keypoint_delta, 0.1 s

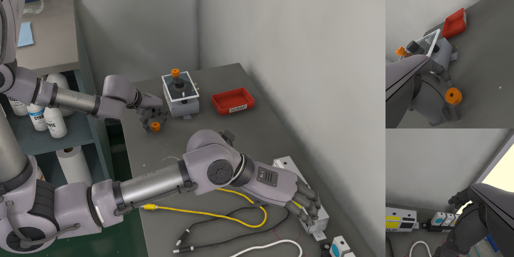R 164 654 501, 29 95 5, 93 -27 -24, 96, tips 15 -12 123, 26 105 124, 5 106 125, -16 106 122, -40 102 103. L -162 816 958, 0 100 0, -67 0 -74, 26, tips 15 -18 124, 23 -74 126, 5 -44 67, -12 -41 60, -27 -39 54. Base. Camera 838, -3 66 75, 100 5 0

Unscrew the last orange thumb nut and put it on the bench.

L500500500497499497503499504t500501500i500498500m500500505r500501504l500501504
